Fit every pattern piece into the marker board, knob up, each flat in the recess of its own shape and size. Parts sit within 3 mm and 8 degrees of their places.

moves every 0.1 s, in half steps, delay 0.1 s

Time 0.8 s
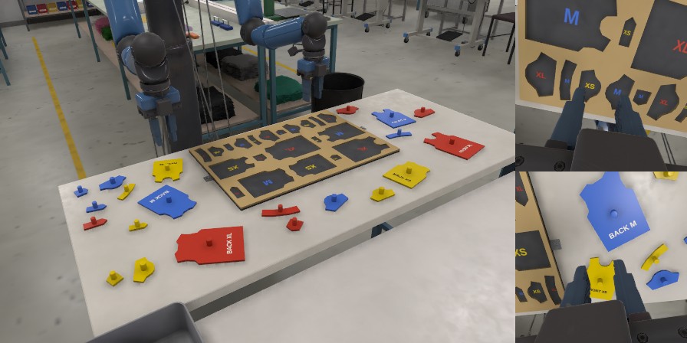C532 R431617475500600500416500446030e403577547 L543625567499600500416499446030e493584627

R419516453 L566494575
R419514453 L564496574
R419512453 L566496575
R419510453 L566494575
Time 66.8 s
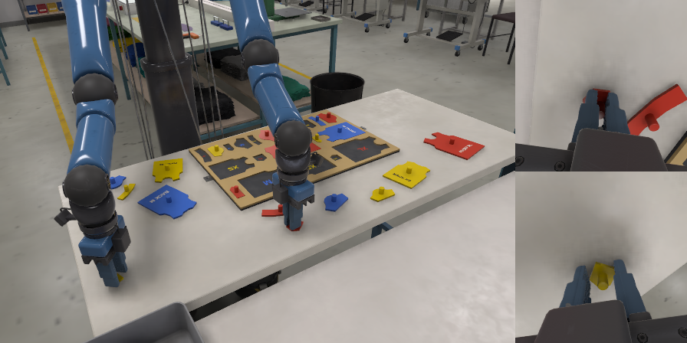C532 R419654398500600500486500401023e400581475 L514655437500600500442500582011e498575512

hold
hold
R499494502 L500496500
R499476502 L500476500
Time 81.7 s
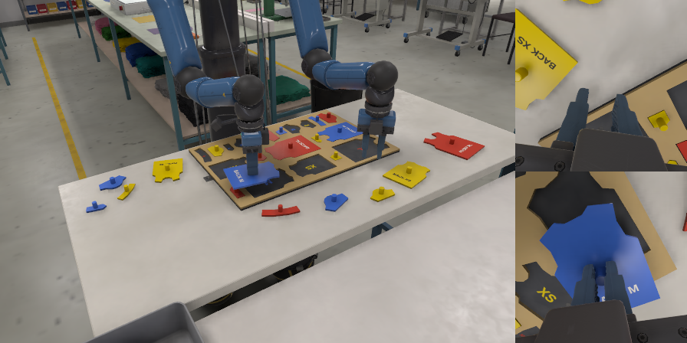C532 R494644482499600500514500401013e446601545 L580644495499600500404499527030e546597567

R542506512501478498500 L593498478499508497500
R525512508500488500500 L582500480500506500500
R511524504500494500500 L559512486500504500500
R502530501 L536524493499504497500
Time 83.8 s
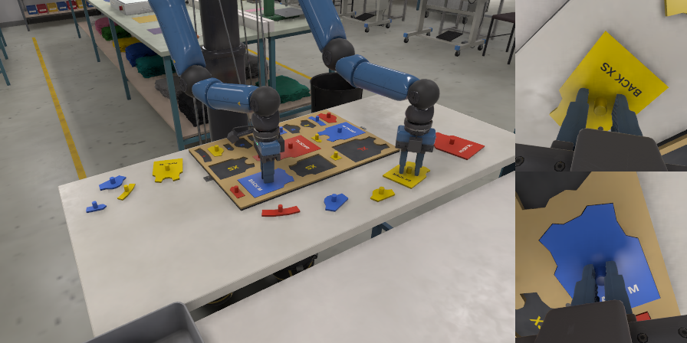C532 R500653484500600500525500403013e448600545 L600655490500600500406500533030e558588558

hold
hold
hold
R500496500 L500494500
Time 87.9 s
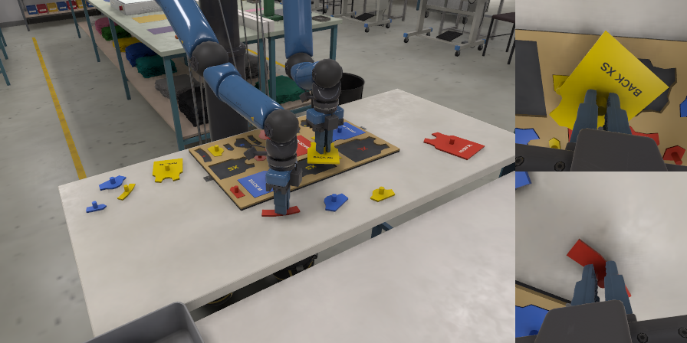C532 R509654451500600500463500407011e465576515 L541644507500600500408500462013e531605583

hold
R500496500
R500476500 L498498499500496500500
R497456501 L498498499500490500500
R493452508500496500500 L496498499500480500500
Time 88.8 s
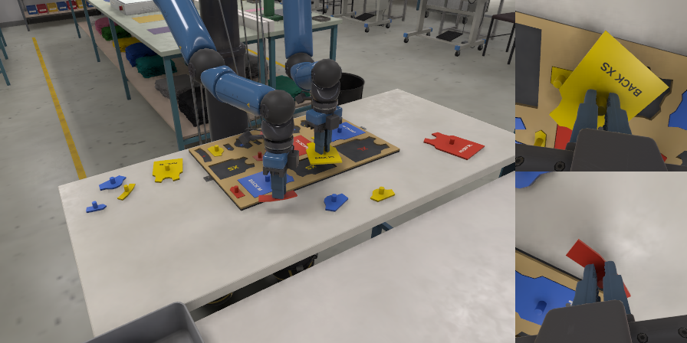C532 R505643455500600500473500404011e459585522 L540644506500600500420500440013e531605583

R464500547500466500500 L494498498500464500500
R463500549502464501500 L494498498500464500500
R464500547502464501500 L494498498500462500500
R464500547500464500500 L494500498500462500500
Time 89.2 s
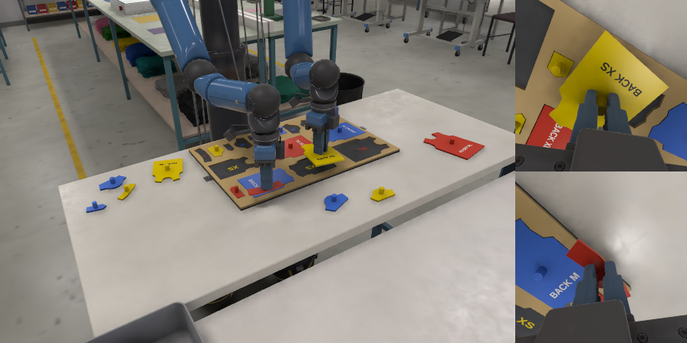C532 R497643465500600500500500400011e452594532 L539644506500600500440500420013e530605582

R464500547500466500500 L494500498500464500500
R464500547499466502500 L494498498498464499500
R463500549501464503500 L494498498498462499500
R463500549502464501500 L494500498500462500500
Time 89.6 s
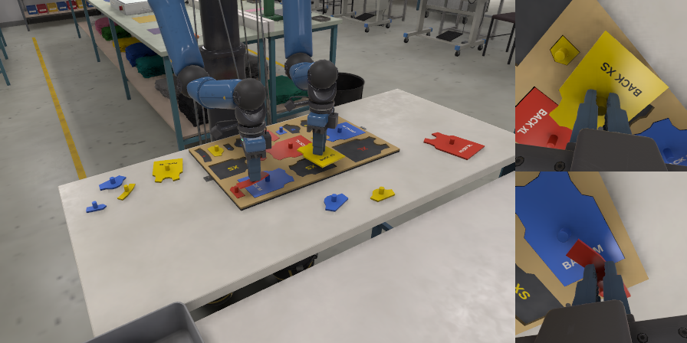C532 R489643475500600499527499404011e445600542 L538644505500600500465500406013e530605582

R462500547500464500500 L494500498500464500500
R464500547500464500500 L494498498500464500500
R464500547502466501500 L494498498500464500500
R464500547502466501500 L494498498500464500500
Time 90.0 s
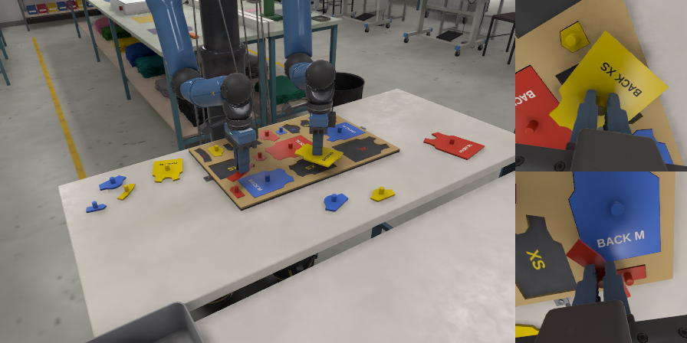C532 R481643486500600500553500415011e438605552 L537644504500600500493500400013e530604582

R464500547500464500500 L494500498500462500500
R464500547500464500500 L494500498500462500500
R462500547500466500500 L494498498500464500500
R463500549500466500500 L494498498500464500500
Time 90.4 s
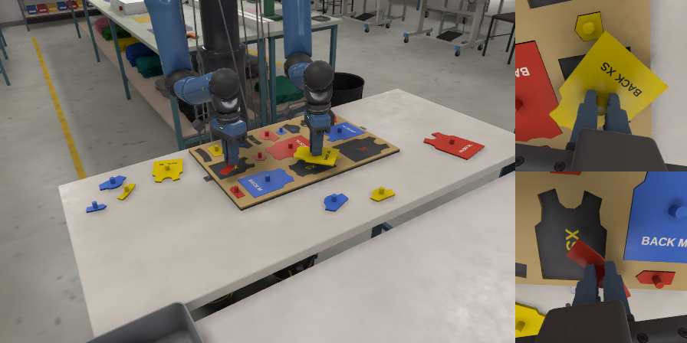C532 R473643497500600500574500432011e431607563 L535644504500600500522500403013e530604581

R463500549502464501500 L494500498500462500500
R464500547502464501500 L494500498500462500500
R464500545500466500500 L495498496500464500500
R464500547500466500500 L495498496500464500500
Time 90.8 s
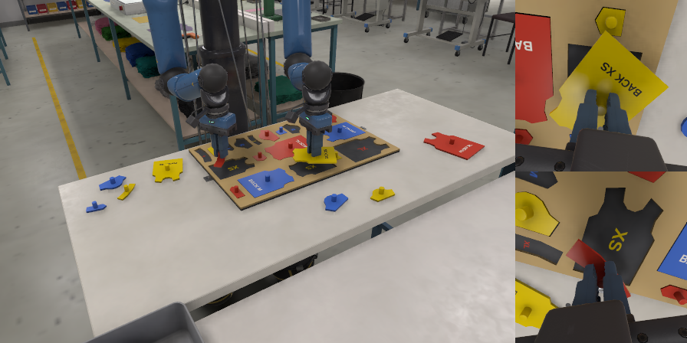C532 R465643507500600500589500455011e424607574 L534644503500600500549500413013e529604581

R464500547499464502500 L494498498500464500500
R464500547499464502500 L494498498500464500500
R464498547502466501500 L496498499500464500500
R465498543502468501500 L496500499500466500500
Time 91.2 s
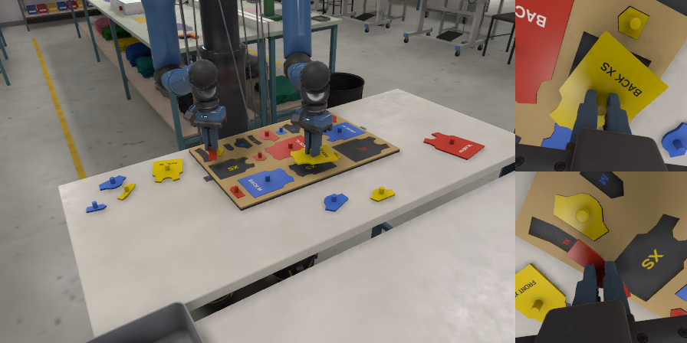C532 R457643518500600500598500481011e417606586 L533644503500600500571500430013e529604580

R471502539500470500500 L494500498500470500500
R478508529500478500500 L496506499500478500500
R486514517500488500500 L498514499500486500500
R494524506 L500524500
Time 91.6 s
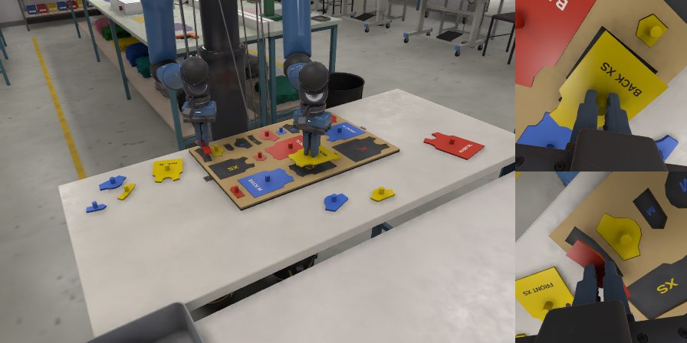C532 R451644525500600500600500500011e413604594 L532645503500600500584500446013e529604580

R499532502 L500530500498498499500
R500522500500500500500 L500522500
hold
hold
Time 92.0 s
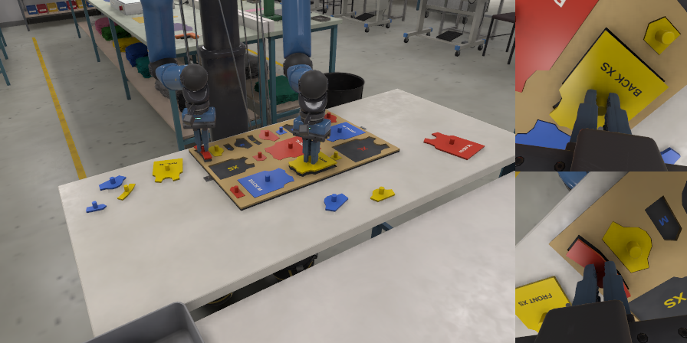C532 R450649526500600500600500501011e413604595 L532650502500600500585500448013e529604581

hold
hold
R501502503 L502502501
R501506503 L501506503
R499512502 L501510503
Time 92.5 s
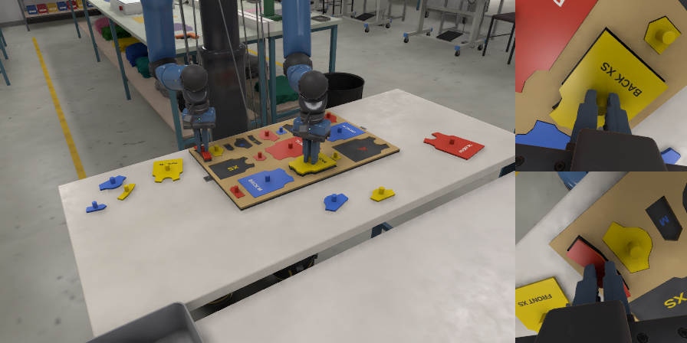C532 R450650526500600500600500501011e412604595 L532650502500600500585500448013e529604582

R497512501 L499512502
R500510500 L500508500
R500508500500498500519 L500506500500500500517
hold
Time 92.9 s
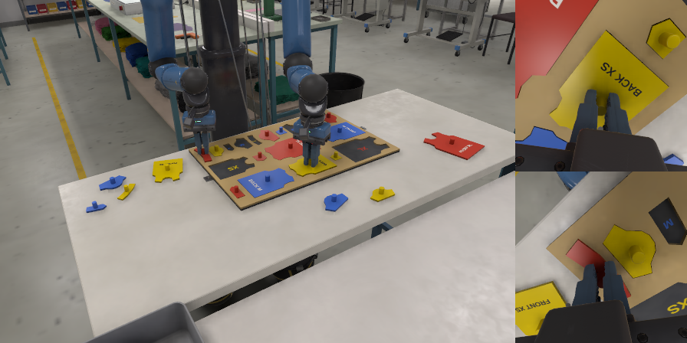C532 R450652526500600500600500501011e412603595 L532653503500600500585500448013e529605582

L500500500
hold
hold
hold
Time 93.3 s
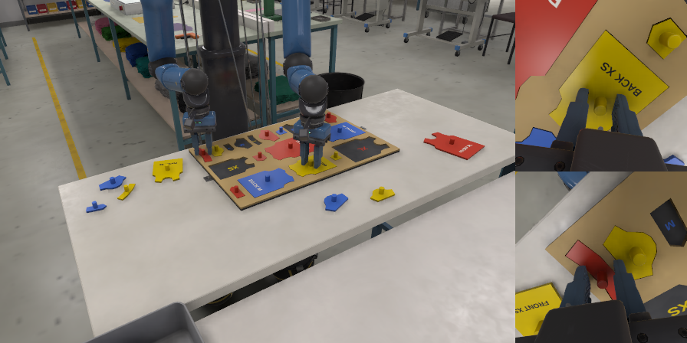C532 R450653526500600500600500502030e412603596 L532653503500600500585500448030e529605582

R500496500 L500496500
R500482500 L500482500
R500466500500502500500 L502466501
R496460494500504500500 L511458504
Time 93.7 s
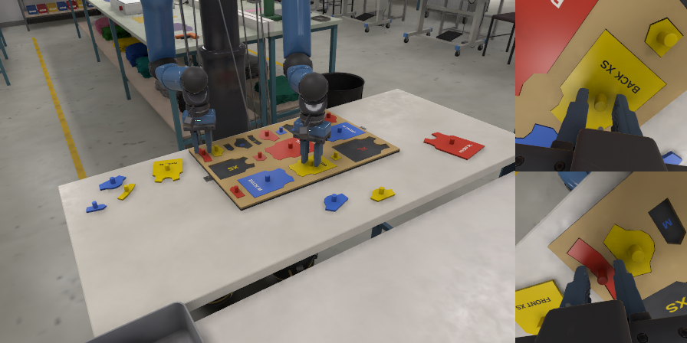C532 R450649526500600500600500501030e412604595 L533649503500600500585500448030e529604581

R487462487500506500500 L527462507
R476476477500510500500 L553478513
R466492468500514500500 L574492518502502501500
R458500461500518500500 L589500523
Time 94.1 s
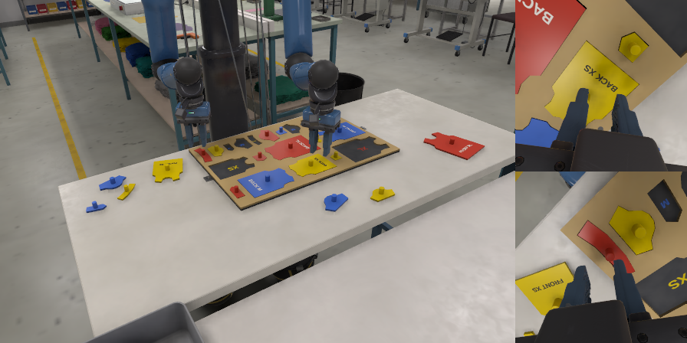C532 R445644521500600500600500494030e417605593 L543644505500600500585500447030e531604582

R455500456500520500500 L598500523500502500500
R453500456499520502500 L600500524
R452498455499520502500 L601500524500502500500
R453500457499518502500 L601500524501504498500
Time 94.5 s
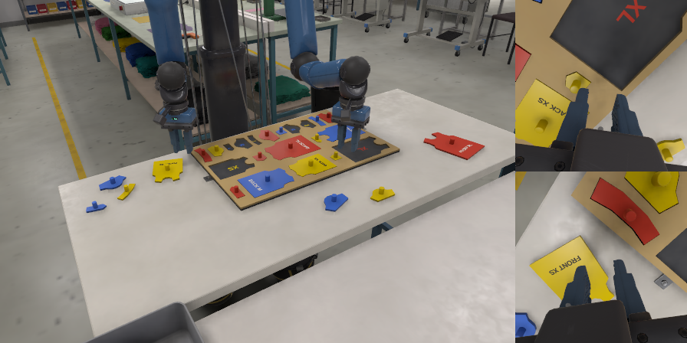C532 R435643511500600500598500479030e423606587 L566644511499600500584501446030e537604583

R453500457499520502500 L600500524
R453500456500520500500 L600500524
R453498456500520500500 L601500524500502500500
R453498456499520502500 L601500524
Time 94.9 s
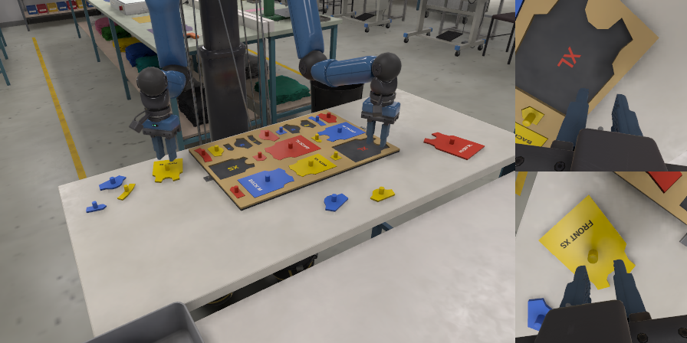C532 R424644502500600500593500464030e425607578 L588644516499600500583501444030e544603581

R453500456499520502500 L600498524501502498500
R453500457500520500500 L600498524
R453498457500520500500 L601500524501502498500
R453498456499520502500 L600500524
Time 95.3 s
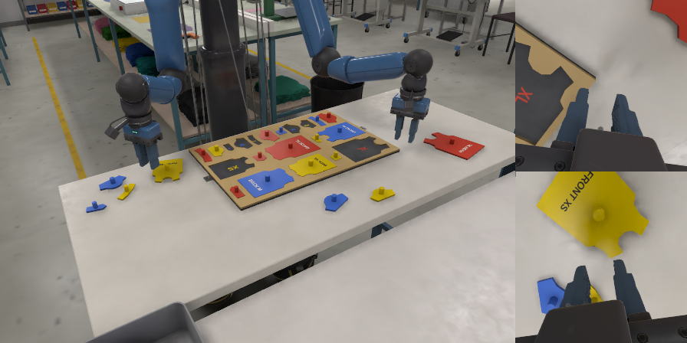C532 R414643492500600500587500450030e425607567 L610644521499600500582501443030e555599577

R453500456499520502500 L600498524498502499500
R456500461499518502500 L601498524498502499500
R462500467500516500500 L600498524501502498500
R473512474500512500500 L591498523501502498500
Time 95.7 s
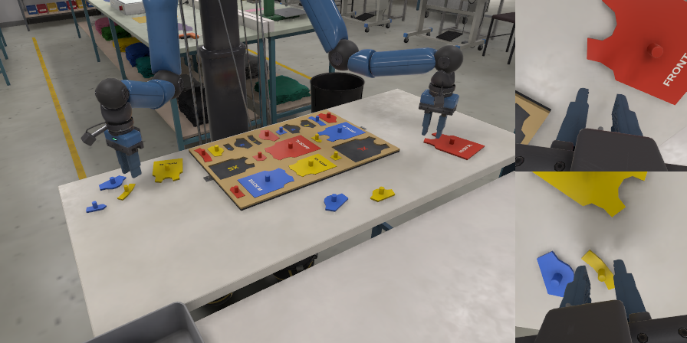C532 R404644483500600501579500438030e422606558 L633644527499600500581500442030e569592574

R482524484 L580502519
R492518493497502501500 L558514515
L537524510
R500500500 L517518506500502500500
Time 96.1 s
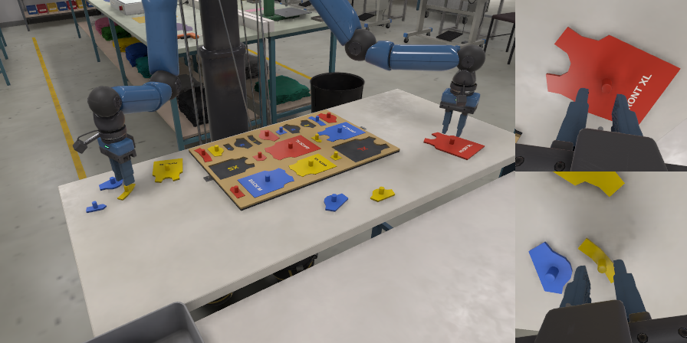C532 R402647481500600500577500436030e421606556 L646647530499600500581500442030e579585573

hold
hold
hold
hold
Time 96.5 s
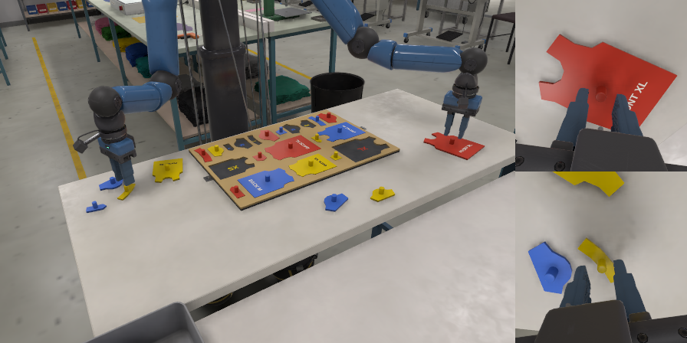C532 R402647480500600500577500436030e421606556 L647648530499600500581500441030e580584573

R500512500 L498510499
R500524500 L498522499
R499526502 L498526499
R499524502 L501522498
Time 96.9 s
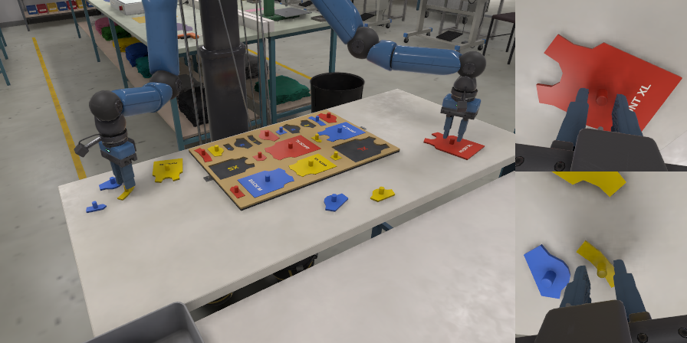C532 R402651481500600500577500436030e421606557 L647652530499600500581501441030e580584572

R500518500 L500516500
R500512500 L500510500
hold
hold
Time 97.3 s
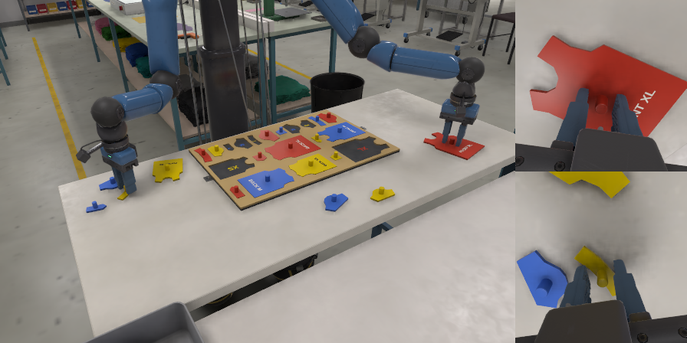C532 R402654481500600500577500436030e422606557 L647655530499600500581500441030e580583572

R500500500500500500470 L500498500500500500470
hold
R500498500
hold
hold
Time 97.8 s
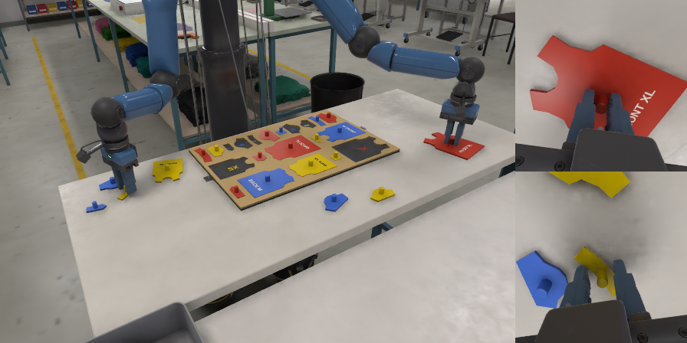C532 R402654480500600500577500436020e422606557 L647654530499600500581501441013e580583572

hold
R500496500 L500496500
R499476502 L500476500
R501456503500502500500 L500456500
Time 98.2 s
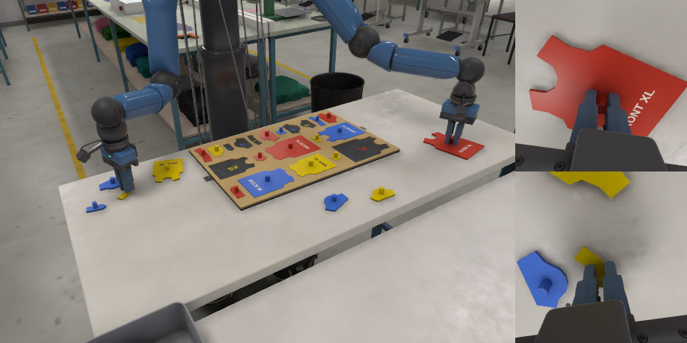C532 R402653481500600500577500436011e422606557 L647654530499600500581501441013e580584572

R506452506500506500500 L496452501500502500500
R511460510500510500500 L489458501500506500500
R522478518503518499500 L479474500500514500500
R534494526503526499500 L473490500500520500500
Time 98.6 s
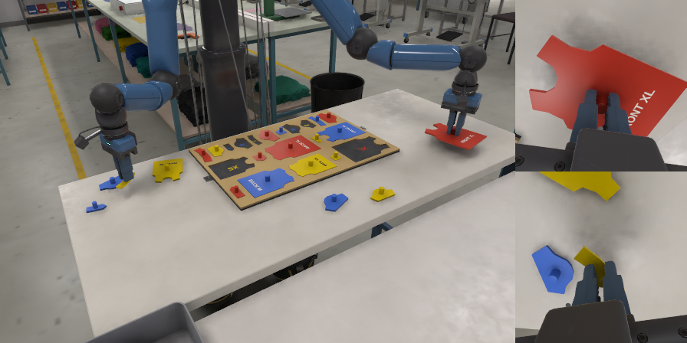C532 R404644482499600499573500431011e422606558 L645644530500600500578500438013e577586573

R541500530500532500500 L466500500500524500500
R544498533500536500500 L465500499500526500500
R546498534500536500500 L463500498500526500500
R547500536500536500500 L463498498500526500500
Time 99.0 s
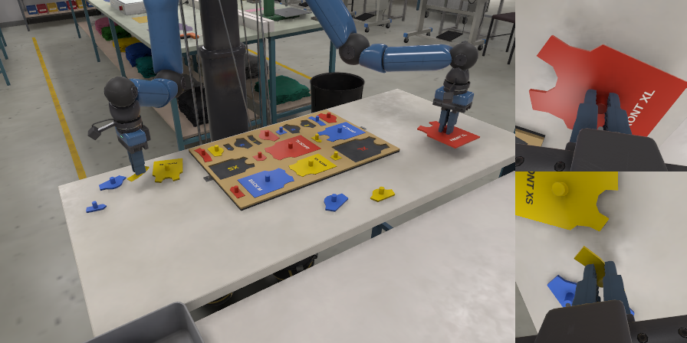C532 R413643489499600500553500415011e424607566 L638644530500600500565500424013e571591575

R545502536501536498500 L463498498500526500500
R546500534501536498500 L463500498500526500500
R546500534500536500500 L463500498500526500500
R546500534500536500500 L463498498500528500500
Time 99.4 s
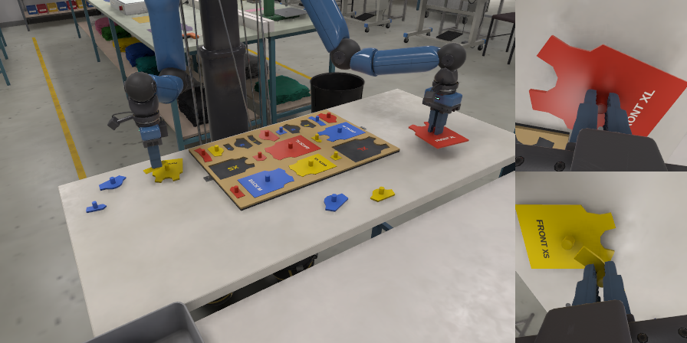C532 R424644497499600500528500404011e425607574 L629644529500600500549500413013e565595577

R546500534501536498500 L463500498500528500500
R546500534501536498500 L463500498500526500500
R545500536500536500500 L465498499499526502500
R545500536500538500500 L463498498499526502500
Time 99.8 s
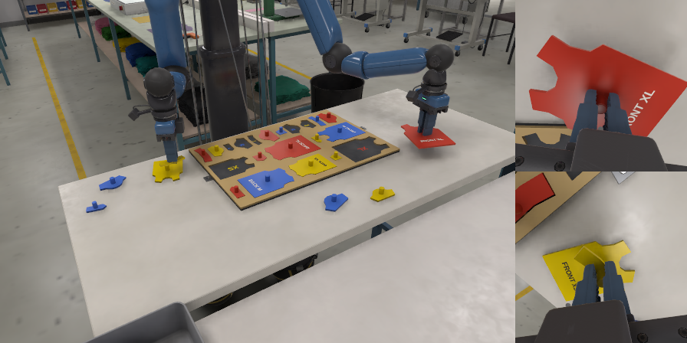C532 R434644504499600500500500400011e424607581 L621644529500600500529500404013e559598579

R546500534501538498500 L463498498500526500500
R546500534501536498500 L462500500500526500500
R544500533500536500500 L463500498500526500500
R546500534500536500500 L463500498502526501500
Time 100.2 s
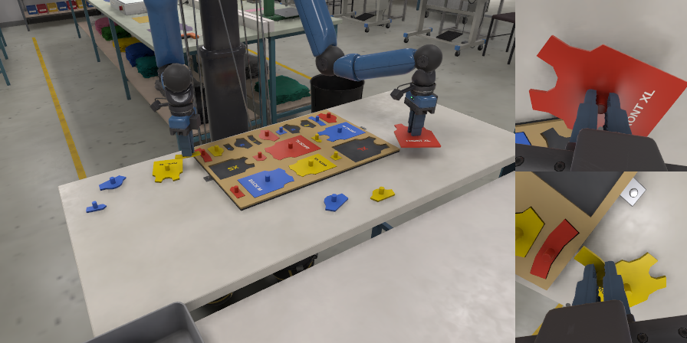C532 R444644512499600500472500404011e420606585 L613644529500600500509500400013e554601581

R546500534501536498500 L465498499500526500500
R546498534501538498500 L463498498500526500500
R545498536501538498500 L463498498500526500500
R545500536500536500500 L463500498500528500500
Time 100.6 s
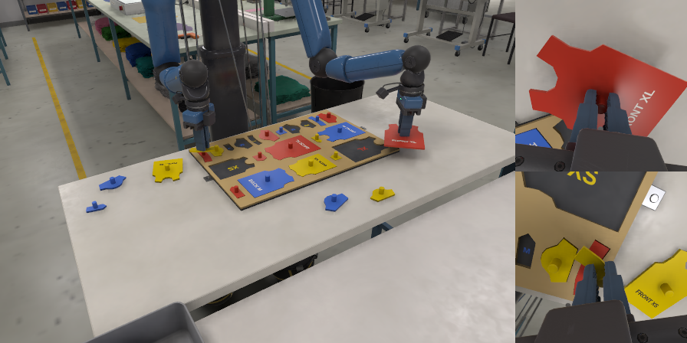C532 R454644519499600500446500416011e416606587 L605644528500600500489500401013e549603584

R546500534500536500500 L463500498500528500500
R546500534501536498500 L463500498499526502500
R546500534501538498500 L463498497499526502500
R546500534501538498500 L463498498500526500500
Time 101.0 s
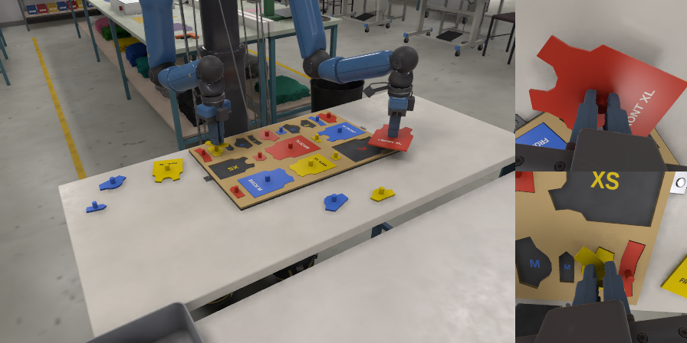C532 R465644527499600500425499434011e413606584 L596644528500600500468500405013e544604586

R546500534500536500500 L463498498500526500500
R546500534500536500500 L463500498500526500500
R546498534501536498500 L465500499500526500500
R546498534501538498500 L465498499500526500500
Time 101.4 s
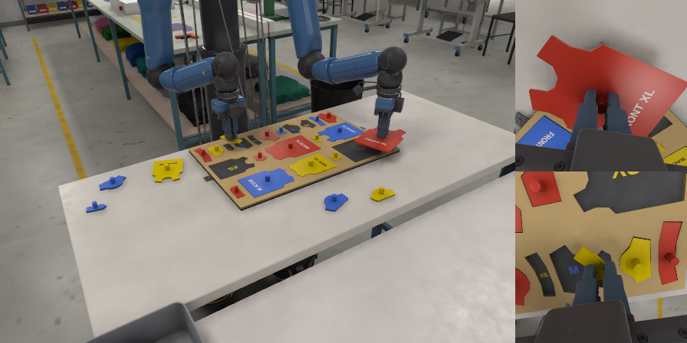C532 R475644535499600500410499457011e413606580 L588644527500600500450500414013e540605589

R546500534501538498500 L463498498500526500500
R546500534500536500500 L463498498500526500500
R542498532500534500500 L465500499499524502500
R537500529501530498500 L471500499499522502500
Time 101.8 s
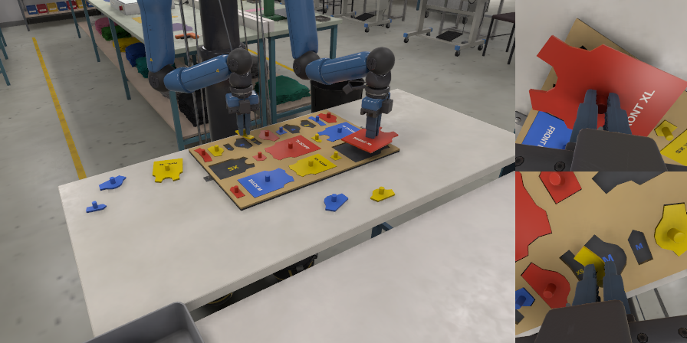C532 R485644542499600499401499484011e417607576 L580644527500600500433500425013e537606592

R527506519501522498500 L479506500500516500500
R515514511502512501500 L485514500500510500500
R506524506502506501500 L494524500
R501530503 L498530499
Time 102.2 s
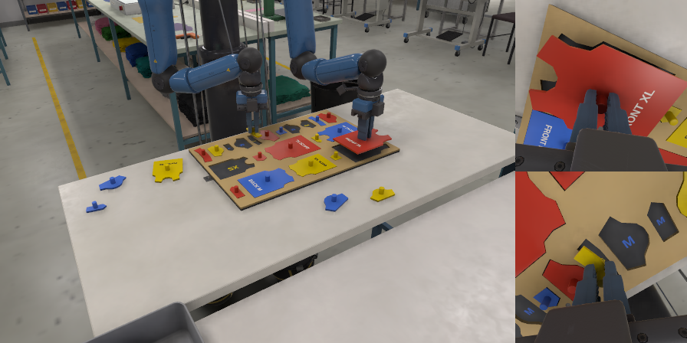C532 R490646546499600500400499498011e419607574 L576646527500600500426500433013e535606593

R500522500 L500520500
hold
hold
hold
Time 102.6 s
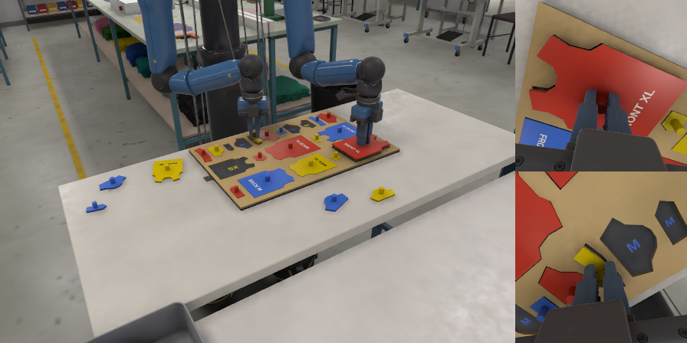C532 R490650546499600500400499498011e418607575 L576650527500600500426500433013e535607594

hold
R497502501 L499502502
R497506501 L499506504
R497510501 L499510502
R497512501 L499512502
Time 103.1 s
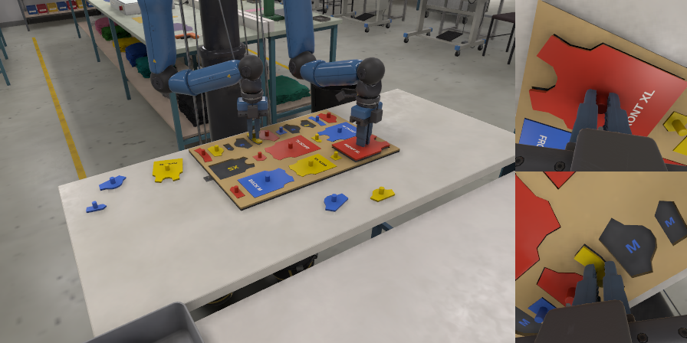C532 R490651546499600500400499498011e417607575 L576651527500600500426500433013e534607594

R500510500 L499510502
R500506500500500500519 L500506500500500500517
R500502500
hold
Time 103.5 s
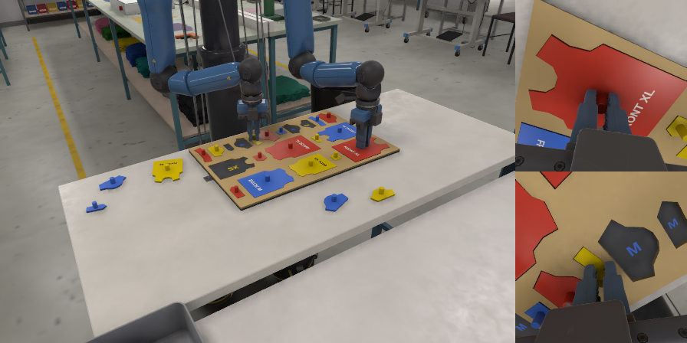C532 R490653546500600500400500498011e417607575 L576653527500600500426500433013e534607594

hold
hold
hold
R500496500 L500498500
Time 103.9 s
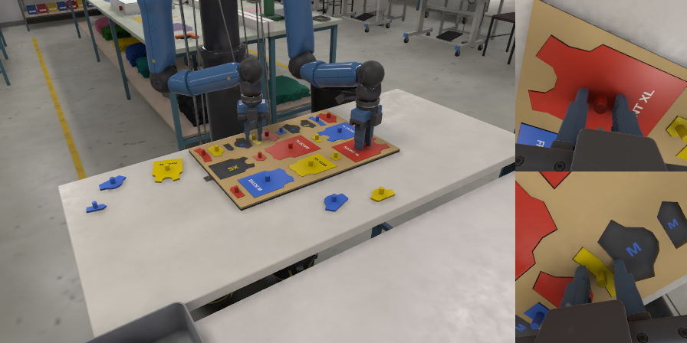C532 R490653546499600500400499498030e417607575 L576653527500600500426500433030e534607594

R500482500 L500482500
R498466499 L498466499
R489458494 L495460490
R479462487 L488462477
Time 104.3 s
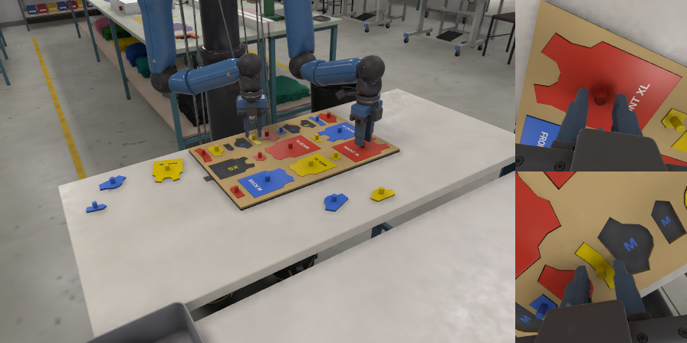C532 R489646546500600500400500498030e417607575 L575647526500600500426500433030e535606593

R458478474 L478476457
R440492464 L470492438
R428498456 L463498425
R421500451 L459500419
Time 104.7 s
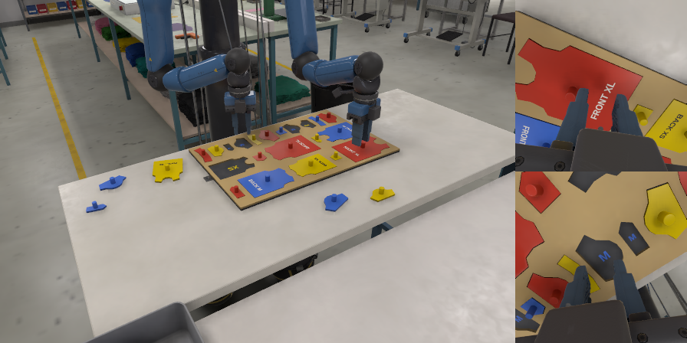C532 R477643538500600501400500498030e413606580 L569644514500600500426500433030e537605584

R417502450 L457500417
R417500450 L457500417
R419500451 L460498416
R419500451 L459498418
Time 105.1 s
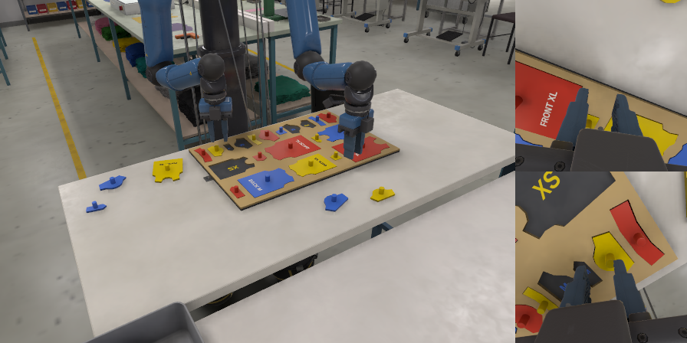C532 R459643527500600501400500498030e413605589 L560644495500600500426500433030e538600570

R418500448 L457498417
R418500448 L458500415
R418500448 L459500418
R420500449 L459498419
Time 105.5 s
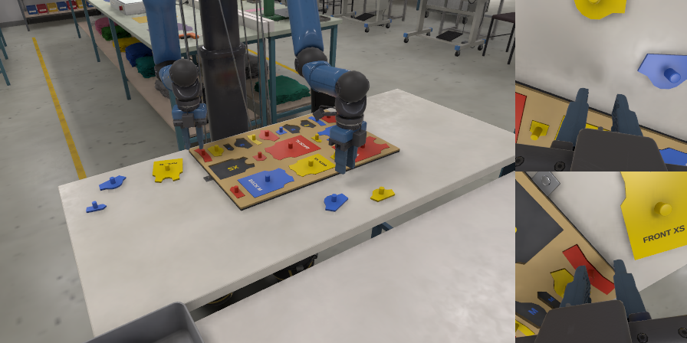C532 R441643516500600501400500498030e420605590 L550644477500600500426500433030e537592555

R425500453 L462498423
R432502457 L467500433
R451514469 L476512452
R470526482 L485524470
